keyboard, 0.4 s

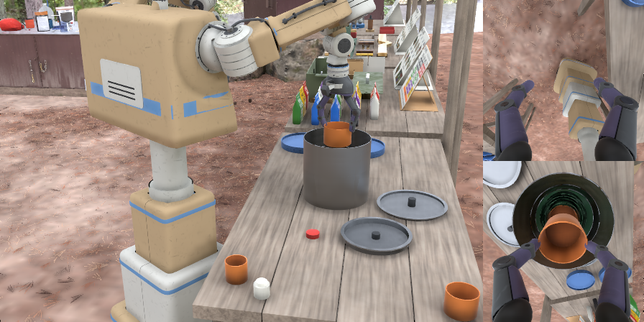R 264 494 1547, 3 100 4, -78 0 62, 73, tips 0 -46 146, 0 43 147. L -122 469 1912, 0 100 0, 89 0 -46, 99, tips 0 58 146, 0 -57 147. Base. Camera 722, -1 36 93, 100 3 0

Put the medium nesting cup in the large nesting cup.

R> f65 x16
